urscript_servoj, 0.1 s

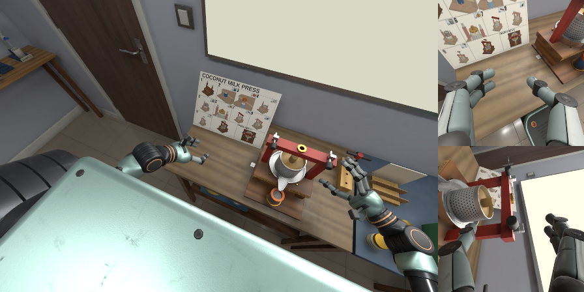R joints -16 39 98 133 -49 -94, 474 -241 262, 59 81 -5, 12 -3 99, 118, tips 0 -69 146, 12 66 147, -12 66 147. L joints -35 37 133 30 -43 86, 401 238 203, 68 -32 -66, -45 -89 -4, 54, tips 0 36 146, 12 -35 147, -12 -35 147. Torso joints 831. Base. Camera 113 28 798, 48 21 -85, 41 -91 0
servoj([-0.2836, 0.6769, 1.7084, 2.3152, -0.8548, -1.6424]) # right
rq_move(17) # right
set_thumb([0.000, -0.069, 0.146]) # right
set_index([0.012, 0.066, 0.147]) # right
set_middle([-0.012, 0.066, 0.147]) # right
servoj([-0.6161, 0.6426, 2.3265, 0.5239, -0.7428, 1.4995]) # left
rq_move(147) # left
set_thumb([0.000, 0.036, 0.146]) # left
set_index([0.012, -0.035, 0.147]) # left
set_middle([-0.012, -0.035, 0.147]) # left
set_torso([0.831])
set_base([0.000, 0.000, 0.0000])

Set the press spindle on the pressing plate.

servoj([-0.2583, 0.7010, 1.7081, 2.2551, -0.7610, -1.4339]) # right
rq_move(0) # right
set_thumb([0.000, -0.072, 0.146]) # right
set_index([0.012, 0.071, 0.146]) # right
set_middle([-0.012, 0.071, 0.146]) # right
servoj([-0.6172, 0.6433, 2.3272, 0.5229, -0.7421, 1.5009]) # left
rq_move(146) # left
set_base([0.000, 0.000, -0.0001])
